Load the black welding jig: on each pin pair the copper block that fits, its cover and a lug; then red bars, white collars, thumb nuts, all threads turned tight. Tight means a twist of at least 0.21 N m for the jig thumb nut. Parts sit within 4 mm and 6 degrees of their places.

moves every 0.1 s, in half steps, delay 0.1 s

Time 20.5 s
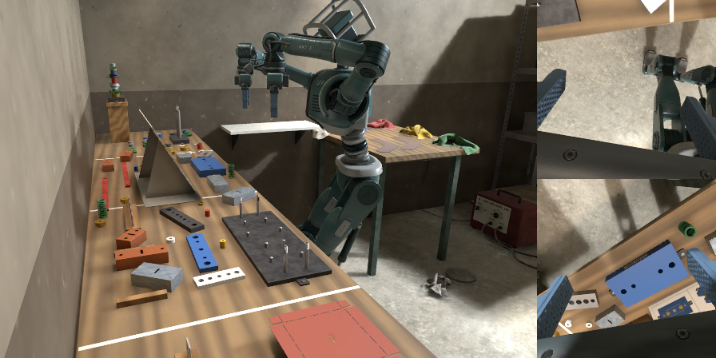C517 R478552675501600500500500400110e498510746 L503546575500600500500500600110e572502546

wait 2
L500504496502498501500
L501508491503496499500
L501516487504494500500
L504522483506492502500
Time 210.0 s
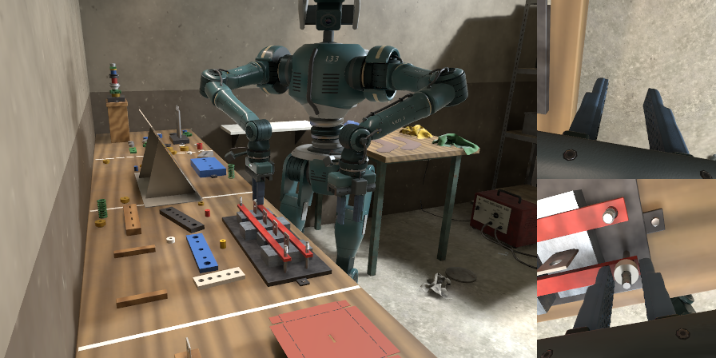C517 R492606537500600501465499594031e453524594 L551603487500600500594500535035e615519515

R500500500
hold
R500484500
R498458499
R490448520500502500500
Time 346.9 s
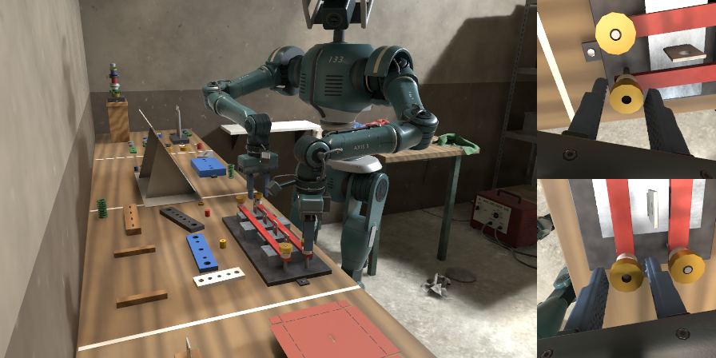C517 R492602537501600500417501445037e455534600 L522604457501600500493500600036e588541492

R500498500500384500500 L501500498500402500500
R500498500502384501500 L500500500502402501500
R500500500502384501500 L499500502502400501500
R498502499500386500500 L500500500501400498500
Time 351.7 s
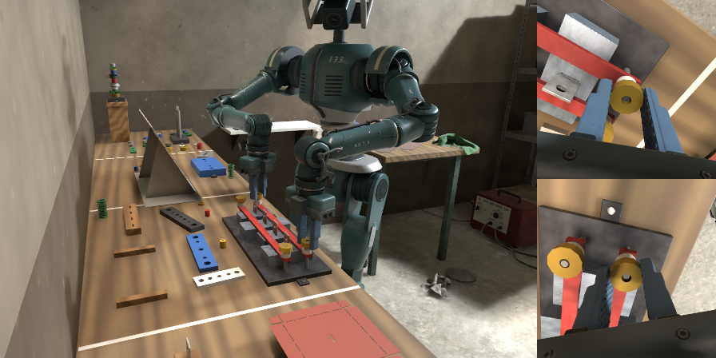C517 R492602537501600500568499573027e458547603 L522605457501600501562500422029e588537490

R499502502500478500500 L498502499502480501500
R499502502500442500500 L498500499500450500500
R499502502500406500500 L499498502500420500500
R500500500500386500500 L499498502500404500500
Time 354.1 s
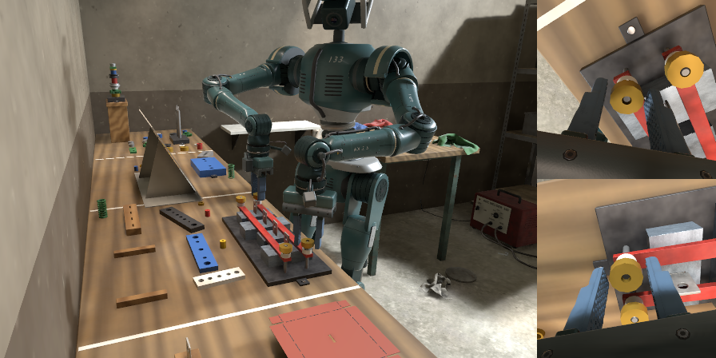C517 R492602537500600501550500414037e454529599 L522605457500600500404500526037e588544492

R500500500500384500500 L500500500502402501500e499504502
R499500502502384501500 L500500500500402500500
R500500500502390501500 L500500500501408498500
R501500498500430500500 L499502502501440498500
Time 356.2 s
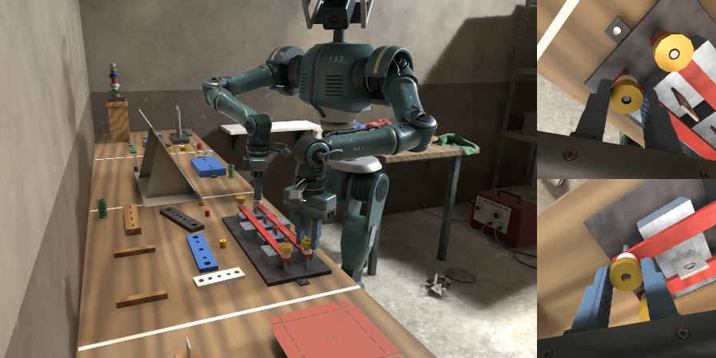C517 R492602537500600501495501400029e454531599 L522605457500600501429500570029e588543492

R501502498498616499500 L501502498500598500500
R501502498497616501500 L501502498500600500500
R501502498499616502500 L501502498500600500500e502488497
R501502498500616500500 L501502498499598502500
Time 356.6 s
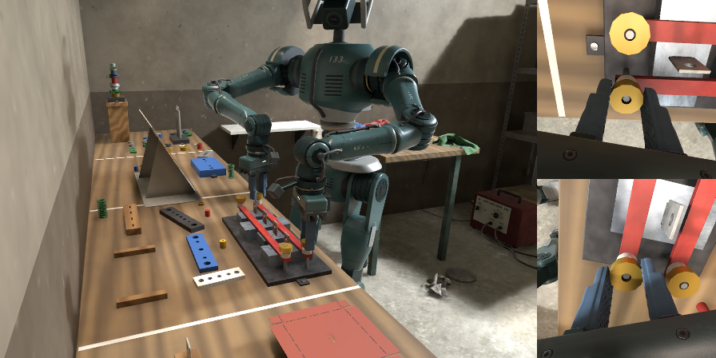C517 R492602537500600500417501445029e455534600 L522605457500600501501499600029e588541491

R501502498498616499500 L501502498499598502500
R501502498497616501500 L501502498500598500500
R499502497499616502500 L501502498498598499500
R498502499500616500500 L501502498499598502500
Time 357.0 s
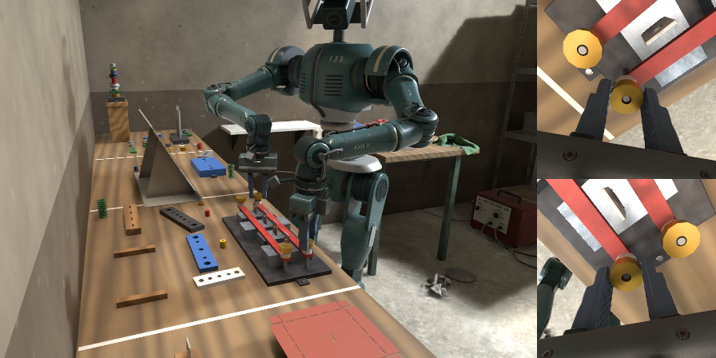C517 R492602537500600500403500524029e455538601 L522605457500600501565499576029e588540491

R498502499500616500500 L501502498499600502500
R498502499500616500500 L501502498499600502500e503486495
R498502499500616500500 L501502498499598502500
R498502499499616502500e504516505 L501502498499598502500
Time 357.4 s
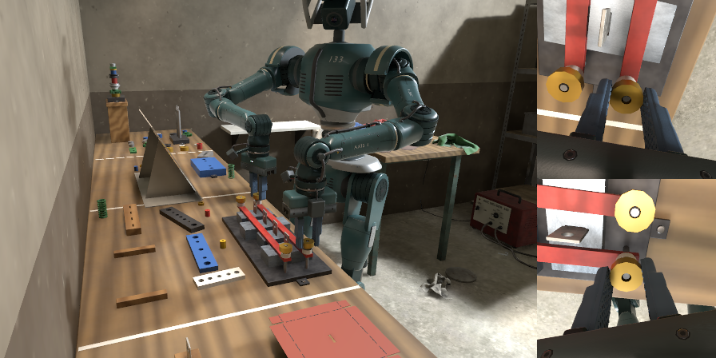C517 R492602537500600501443500582028e456541602 L522605457500600501597499524029e588538490

R498502499499616502500 L501502498499598502500
R500502500500616500500 L501502498499598502500
R499502502498618499500 L501502498499598502500
R499502502500610500500 L501502498499592502500
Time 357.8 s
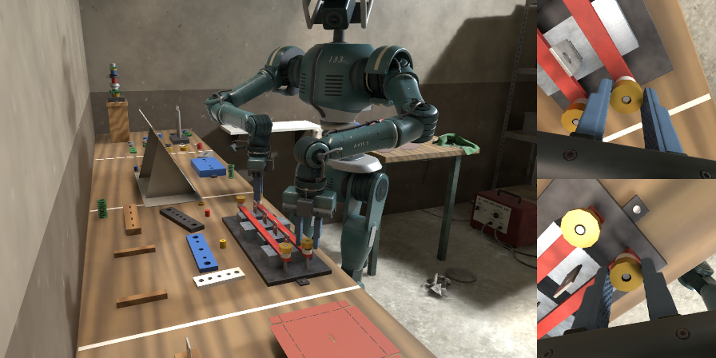C517 R492602537500600501522499598028e457545603 L522605457501600501590500456029e588537490

R499502502500570500500 L500502500499560502500
hold
R499502502500504500500
hold
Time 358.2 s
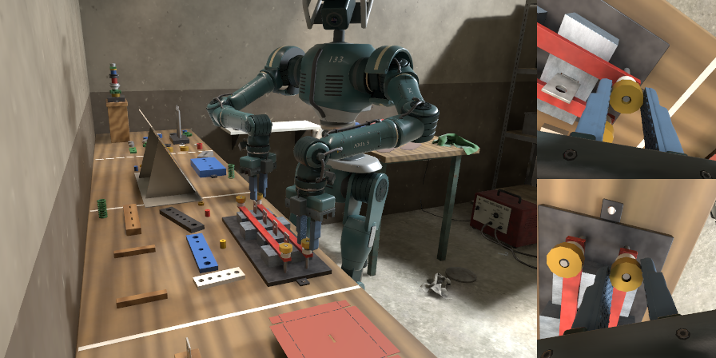C517 R492602537501600500568500574028e458548604 L522605457500600501562500422029e588537490

R499502502502498501510 L500502500500500500510
R499502502502492501508 L500502500500494500507
R500502500500478500500 L500502500500480500500
R501500498500442500500 L498500499502450501500
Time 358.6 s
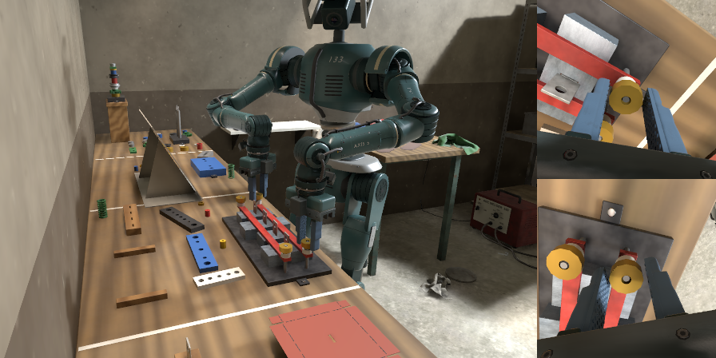C517 R492602537500600501565499576036e458547603 L522605457501600501564500424036e588537490

R500498500500406500500 L498500499500420500500
R500498500500388500500 L500500500500404500500
R500500500500386500500 L500500500500402500500e498502499
R501500498500384500500 L500498500500402500500
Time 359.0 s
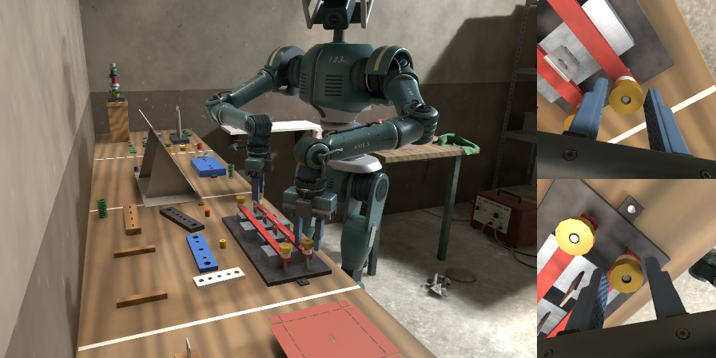C517 R492602537500600500505500600036e457543603 L522605457500600501595500470036e588538490

R500500500500384500500 L498498499500402500500
R500500500500384500500 L500500500500402500500
R500500500502384501500 L500502500501402498500
R500500500502384501500 L500500500501402498500e497502501
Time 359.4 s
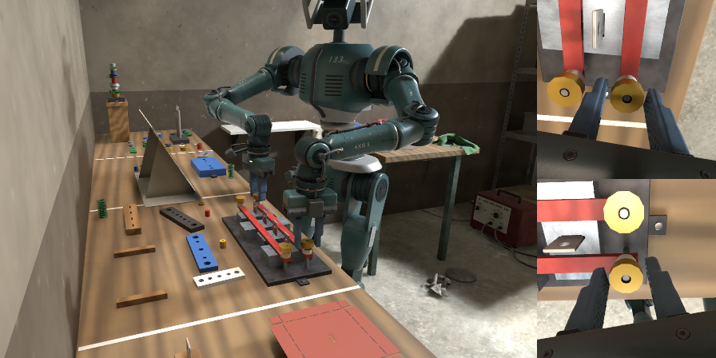C517 R492602537500600500430500572036e456539601 L522605457500600500592500539036e588540491

R500498500500386500500 L500500500501402498500
R500500500501386498500 L500498500500402500500
R498500499500384500500 L499500502500402500500
R500500500500384500500 L500500500500402500500
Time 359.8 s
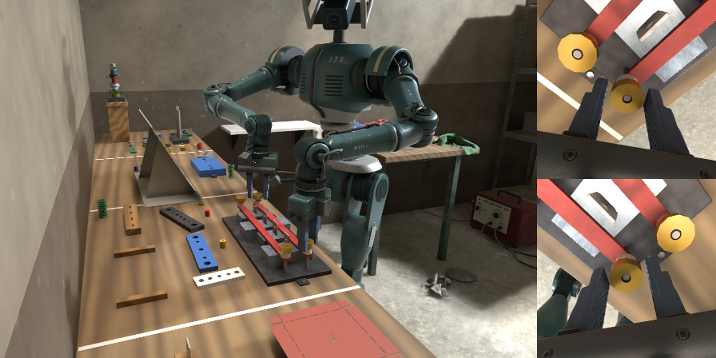C517 R492602537500600500400500508036e455536601 L522605457500600501553499585036e588540491

R500500500500384500500 L500502500500402500500
R500500500502384501500 L500500500500402500500e497504501
R501500498502384501500 L500500500502402501500
R500500500500384500500 L500500500502402501500
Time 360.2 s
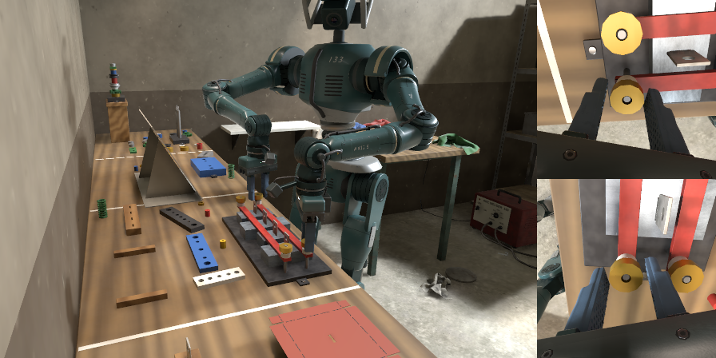C517 R492602537500600500427500432036e455533600 L522605457500600500486500599036e588542492

R500500500500384500500 L500500500501402498500
R500500500502386501500 L498500499501402498500e496502502
R500498500502386501500 L501500498500402500500
R500500500502384501500 L501500498500402500500
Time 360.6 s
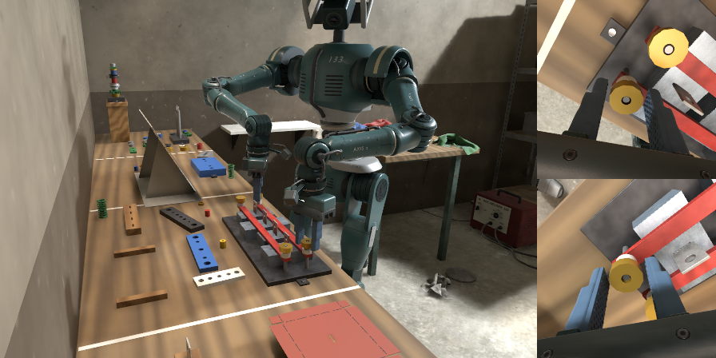C517 R492602537500600500511500401036e455530599 L522605457500600501419500559036e588543492

R500500500501384498500 L500500500501402498500
R500500500501384498500 L499500502501402498500
R498500499500384500500 L500500500500402500500
R500500500502384501500 L500500500500402500500
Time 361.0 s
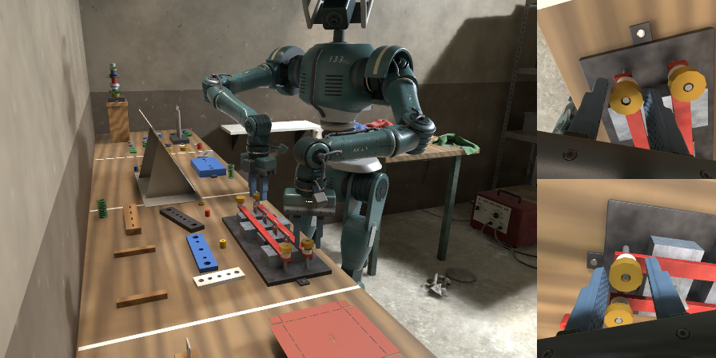C517 R492602537501600500581500441036e454528598 L522605457501600501400501493036e587545493

R501500498502392501500 L500500500500408500500e502504501
R500500500500430500500 L500500500500442500500
L501498498500478500500
R500500500500496500500
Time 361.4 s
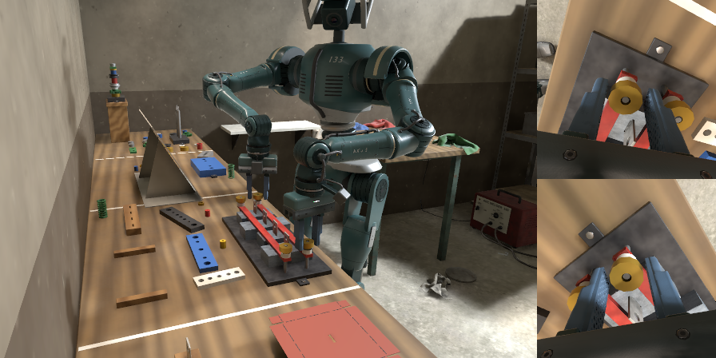C517 R492602537500600500600500497036e455527598 L522605457501600500416501445036e587546493

R500500500
R500500500500502500464 L500502500500502500464
R500500500500508500500 L499502502500508500500
R500500500500522500500 L499500502500520500500
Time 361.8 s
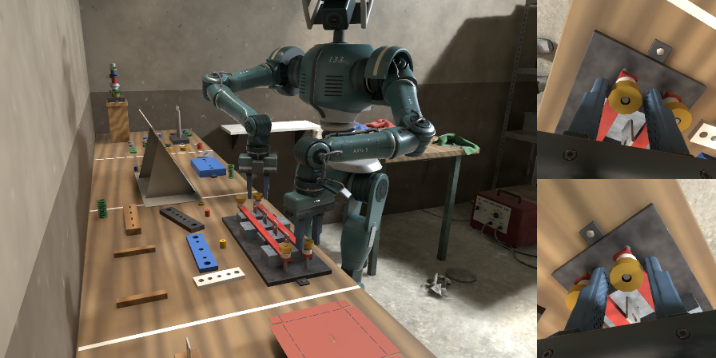C517 R492602537500600500600500498030e455527598 L522605457501600501417501445031e587546493

R500500500500558500500 L497500501499550502500
R500500500500592500500 L497500501499580502500
R500500500500610500500 L499500502500596500500
R500500500500616500500 L499500502500598500500
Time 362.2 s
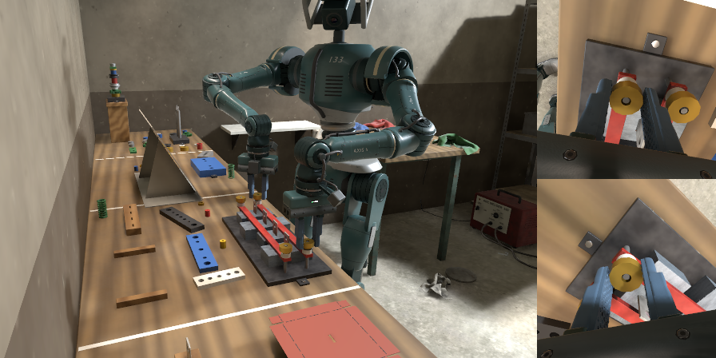C517 R492602537500600501592500462029e455528598 L522605457501600500403501474029e587545493

R500500500498616499500 L499500502500598500500
R500500500498616499500 L500500500500598500500
R500500500500616500500 L502500501499598502500e504486493
R500500500500616500500 L502500501499598502500
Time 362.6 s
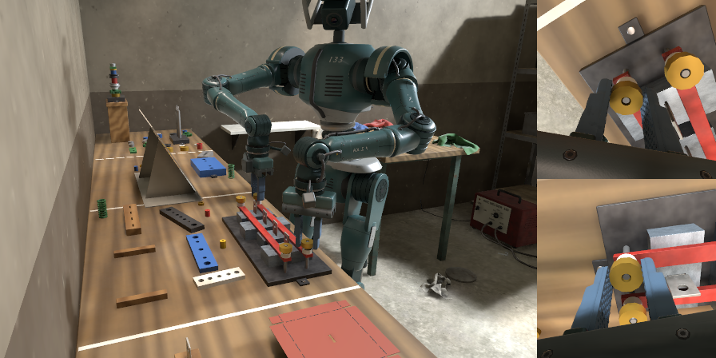C517 R492602537500600501535500406029e454530599 L522605457501600501410500543029e587544493

R500500500500616500500 L502500501500598500500
R500500500497616501500 L502500501500598500500
R500500500497616501500 L502502501500598500500
R500500500500616500500 L503502499500598500500
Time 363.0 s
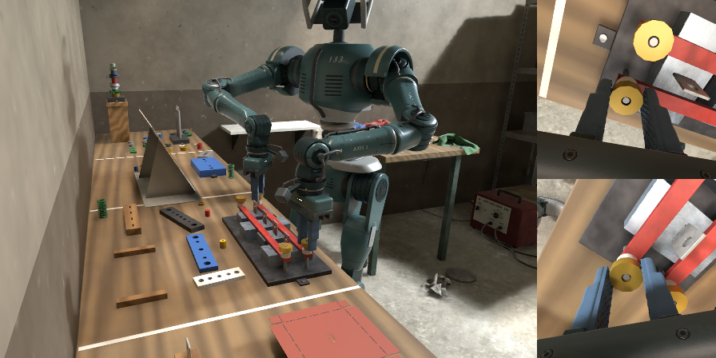C517 R492602537501600501454501411029e455532600 L522605457500600500459500591029e588542492

R501500498500616500500 L503502499500598500500
R501500498500616500500 L503502499500598500500
R498500499500616500500 L503502499500598500500e500488496
R498500499500616500500 L503502499500598500500
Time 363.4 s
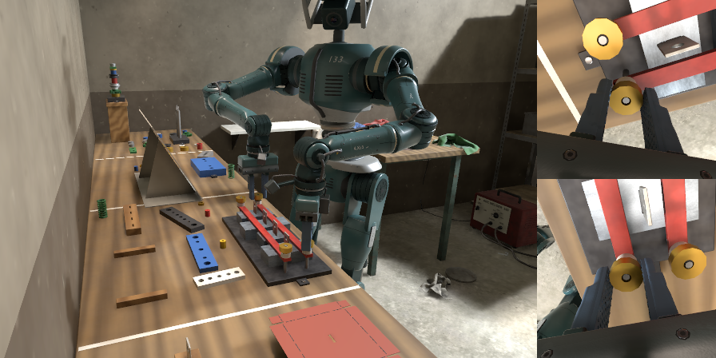C517 R492602537501600501404501474029e455535600 L522605457500600501528499596029e588541491

R498502499499616502500 L504502498500598500500
R498502499499616502500 L502502497499598502500
R498502499499616502500 L502502497499598502500
R498502499500616500500 L502502497497598501500
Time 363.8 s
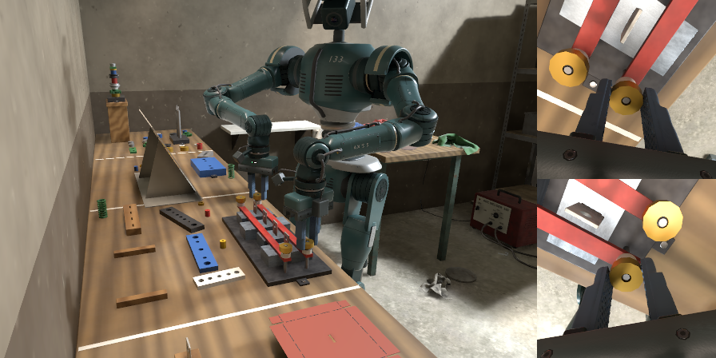C517 R492602537500600500415500553029e456539601 L522605458500600501583499555029e588539491

R498502499500616500500e502512504 L502502497497598501500
R498502499500616500500 L500502496499598502500
R498502499499616502500 L500502496499598502500e502490497
R498502499499616502500 L500502496499598502500
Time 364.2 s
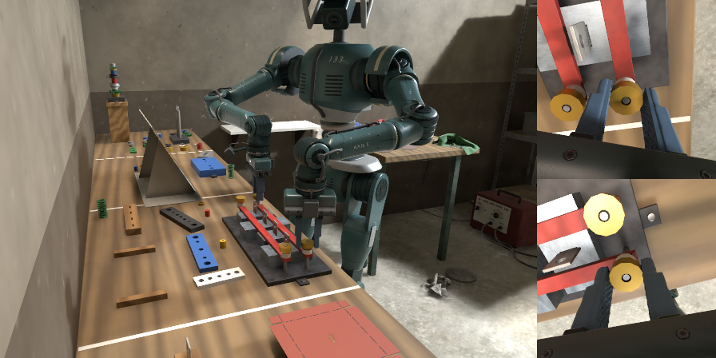C517 R492602537501600501482500598029e456542602 L522605458501600501599500489029e588538491

R497502501499616502500 L499502497499598502500
R499502502500608500500 L499502497499592502500
R499502502500570500500 L499502497499558502500
R499502502500528500500 L499502497499524502500
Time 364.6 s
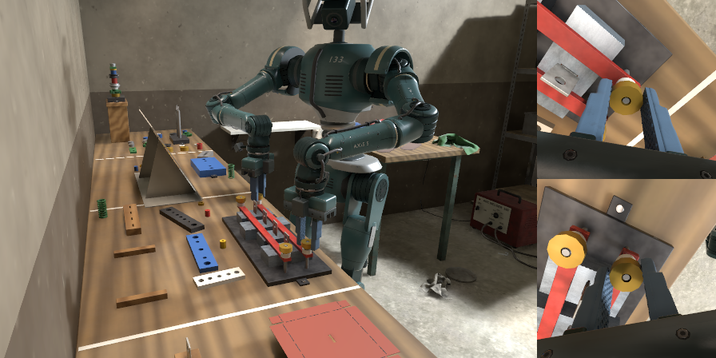C517 R492602537500600500558499581029e458546603 L522605457501600501569500428029e588537490

hold
hold
R499502502500492500510 L499502497499490502510
R499502502500478500508 L498502499499478502508
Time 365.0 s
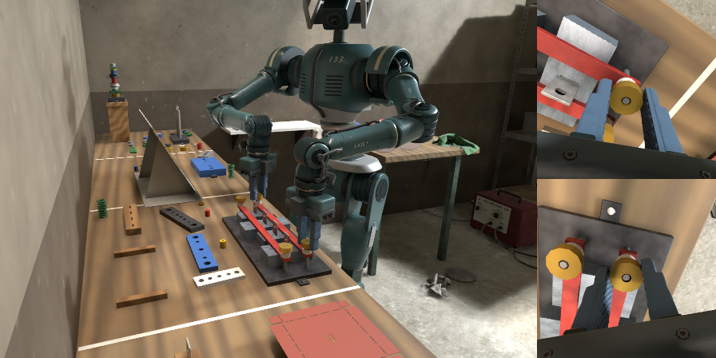C517 R492602537500600500568499573029e458547603 L522605457501600501561500421029e588537490

R500500500500440500500 L498502499500448500500
R501500498500406500500 L498500499500420500500
R501500498500388500500 L498498499500404500500e500498500
R500500500500386500500 L499500502500402500500
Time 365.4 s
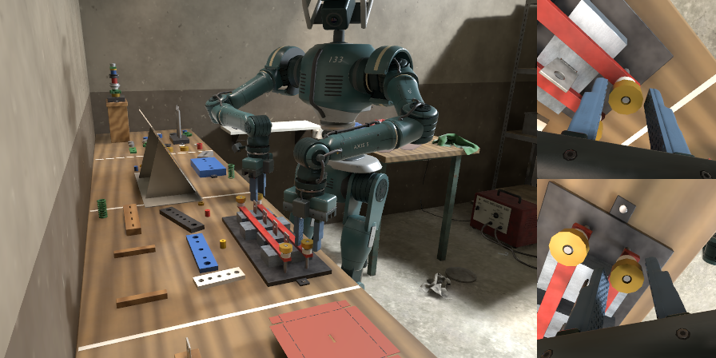C517 R492603537500600500526500596037e457544603 L522606457501600501589500454037e588538490

R500498500500384500500 L498498499500402500500
R500500500500384500500 L500500500500404500500
R501500498500384500500 L500500500500404500500
R500500500500386500500 L500500500500402500500
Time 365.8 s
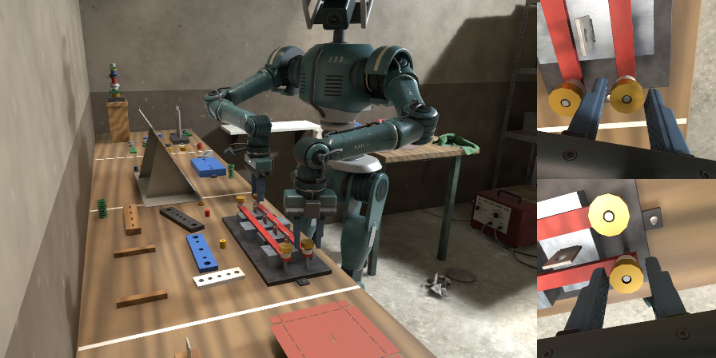C517 R492603537500600500456500590037e456541602 L522605457500600500599500513037e588538490

R500498500500386500500 L500500500501402498500
R502500501502384501500 L500500500501402498500e497500501
R501500498500384500500 L499500502500402500500
R500500500500384500500 L498498499500402500500
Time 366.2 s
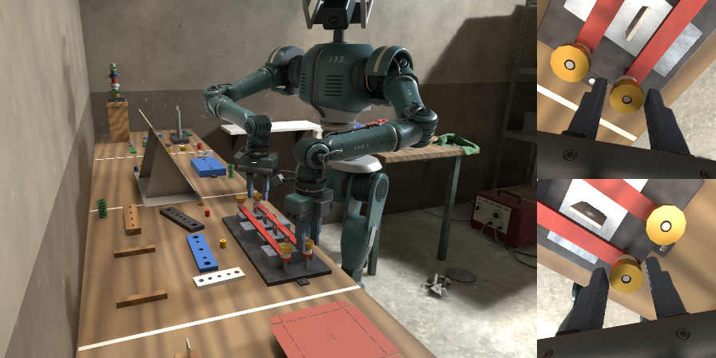C517 R492603537500600500402500518037e455536600 L522605457501600500561499579037e588540491

R497500501500386500500 L500500500502402501500
R500500500502386501500 L500500500500402500500
R501500498500386500500 L502502501501404498500
R500500500500384500500 L500500500501404498500
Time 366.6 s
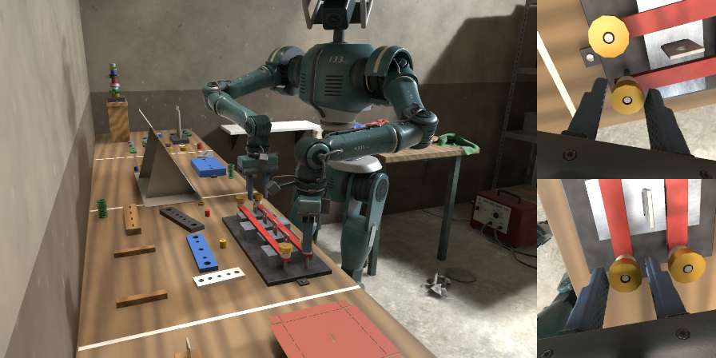C517 R492603537500600501419500441037e455533600 L522605457500600500495500600037e588542492

R499500502500384500500 L500500500500402500500
R500500500502384501500 L500500500500402500500e502502501
R501500498502384501500 L500500500500402500500
R500498500500386500500 L499498497500402500500
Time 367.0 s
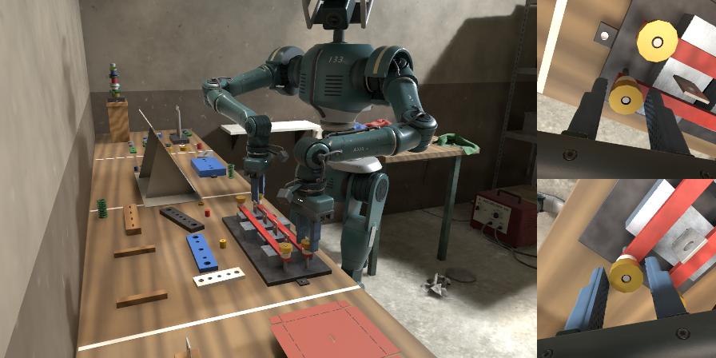C517 R492603537500600500479500402037e455531599 L522605457500600501439500579037e588543492

R500500500500386500500 L500500500502402501500
R500500500500386500500 L500500500502402501500
R500500500502384501500 L500502500501402498500
R500500500502384501500 L500500500501402498500e496504502
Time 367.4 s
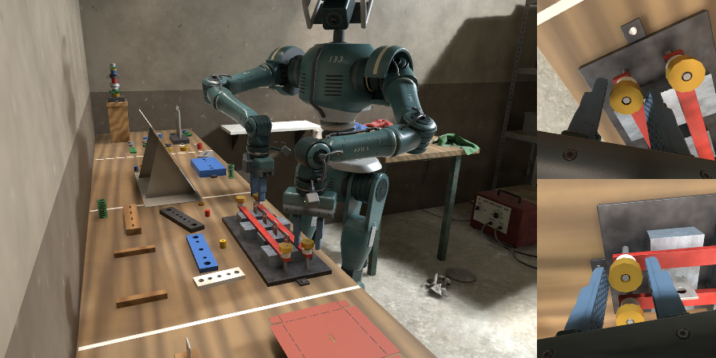C517 R492603537500600500557500418037e455529599 L522605457500600501402500521037e588544493

R500500500502384501500 L499498502500402500500
R500500500500392500500 L500500500500410500500
R500500500500430500500 L500502500500442500500
hold
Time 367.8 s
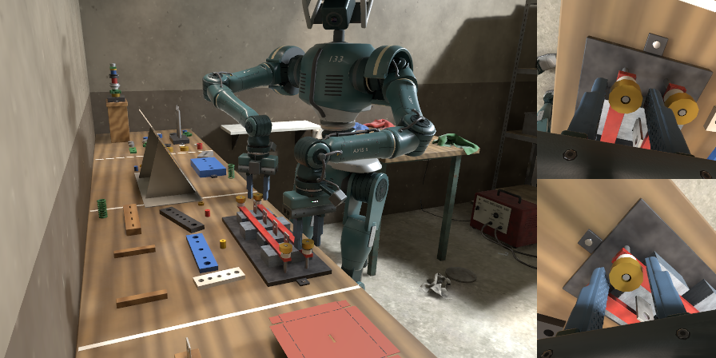C517 R492603537500600500599500485037e455527598 L522605457500600501411500454037e587546493

L500500500500496500500
hold
R500500500500500500500
hold
R500500500500502500463 L500498500500502500463
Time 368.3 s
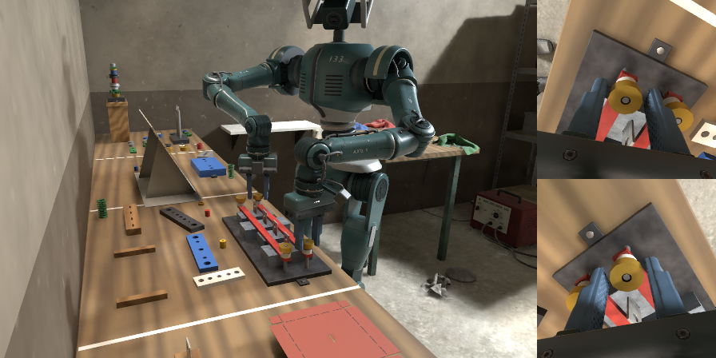C517 R492603537500600500600500497037e455526598 L522605457500600501416501445037e587546494

R500500500500508500500 L500498500500508500500
R500500500500522500500 L500500500500520500500
R500500500500556500500 L498500499500550500500
R500500500500592500500 L498500499499580502500
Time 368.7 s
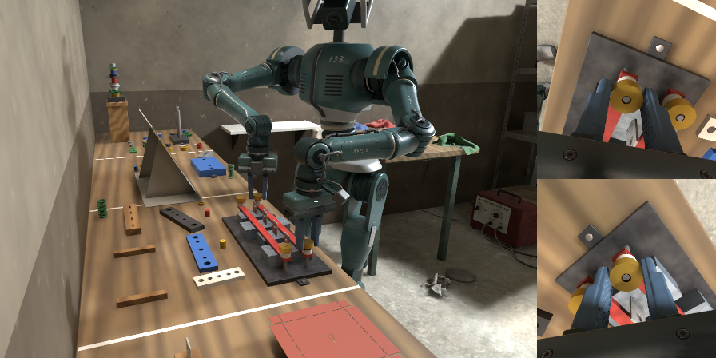C517 R492603537500600500597500478029e455527598 L522605457501600501408501461029e587546493

R500500500500610500500 L498500499499594502500
R500500500498614499500 L498500499499598502500e500488493
R500500500498616499500 L498500499499598502500
R501500498498616499500 L498500499499598502500
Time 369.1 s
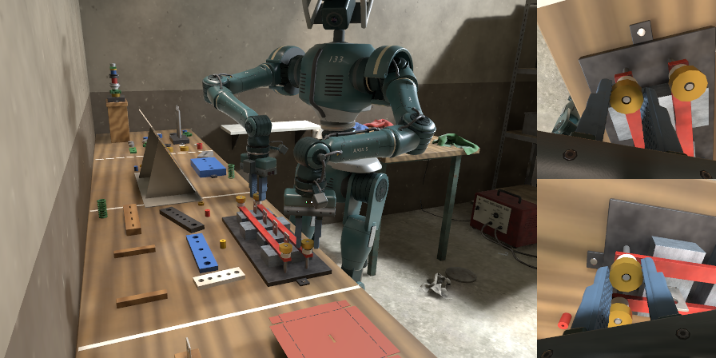C517 R492603537500600501552500414029e455529598 L522605457501600501404500528029e587544493

R501500498498616499500 L498502499499598502500
R501500498498616499500 L500502500499598502500
R501500498498614499500 L500502500499598502500
R501500498498614499500 L500502500499598502500e503488495
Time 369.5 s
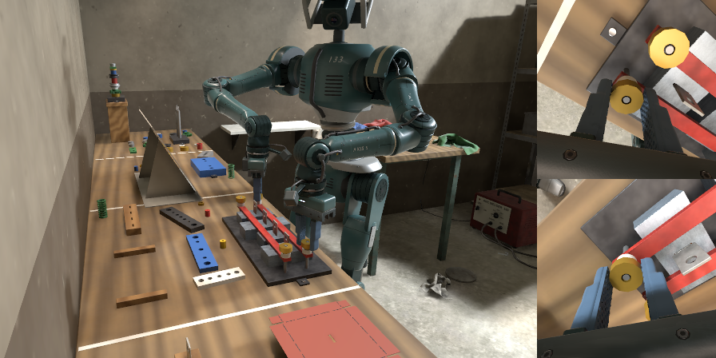C517 R492603537500600501472501404029e455531599 L522605457500600500444500583029e588543492

R501500498497616501500 L500502500500598500500
R501500498497616501500 L500502500500598500500
R501500498497616501500 L500502500500598500500
R501500498497614501500 L500502500500598500500
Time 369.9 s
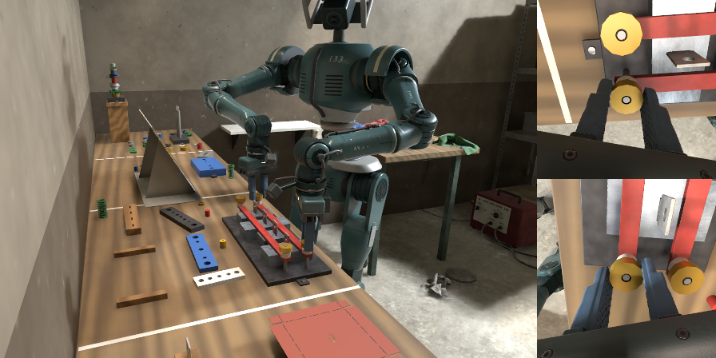C517 R492603537500600501416501446029e455534600 L522605457500600501503499600028e588541491

R499500497497614501500 L501502498500598500500
R499502497497616501500 L501502498499598502500
R499502497499616502500 L501502498499598502500
R499502497500616500500 L501502498500598500500e500488496
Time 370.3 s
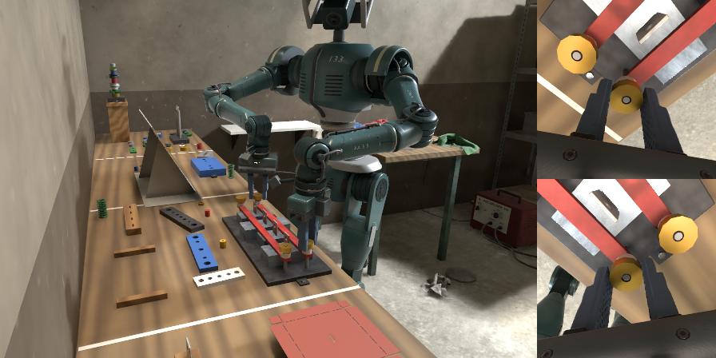C517 R492603537500600500403500525029e455537601 L522605457500600501566499575028e588540491

R499502497500616500500e502512504 L500502500500598500500
R499502497500616500500 L500502500500598500500
R498502499499614502500 L500502500499598502500
R498502499499614502500 L500502500499596502500
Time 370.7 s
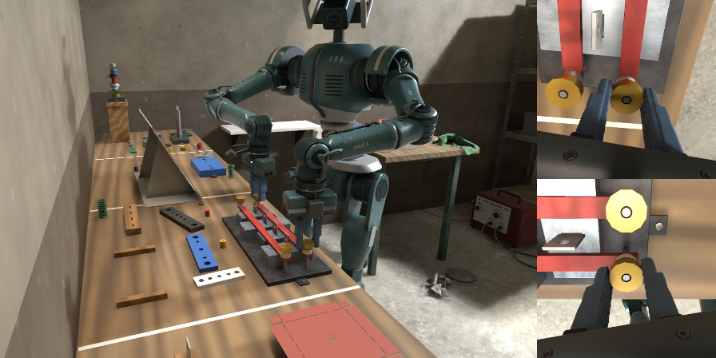C517 R492603537500600501453500588029e456540601 L522605457501600501599499514028e588538490

R498502499498616499500 L500502500499596502500
R498502499498616499500 L500502500500598500500
R498502499499616502500 L500502500499598502500
R497502501499608502500 L500502500499592502500
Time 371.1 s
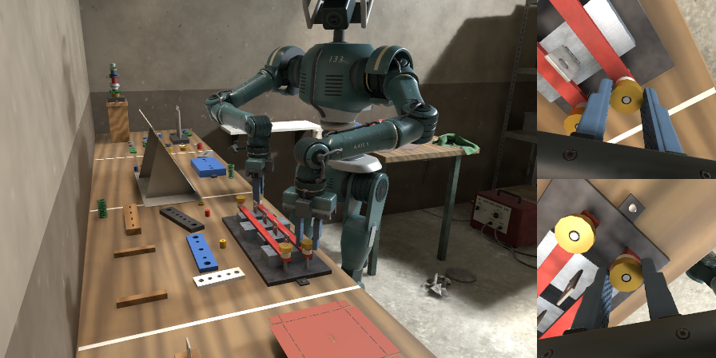C517 R492603537501600500532499595029e457544603 L522605457501600501585500448028e588538490

R499502502500570500500 L500502500500560500500
R499502502500528500500
hold
L500502500500500500500
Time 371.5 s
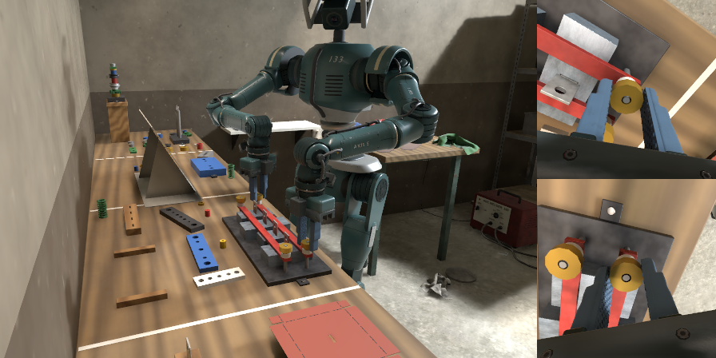C517 R492603536500600500568500573029e458547603 L522605457501600500562500421028e588537490

R499502502500498500510 L500502500500498500510
R499502502500492500508 L500502500500492500508
R500502500500478500500 L498502499500480500500
R501498498500442500500 L498500499500450500500e498496499
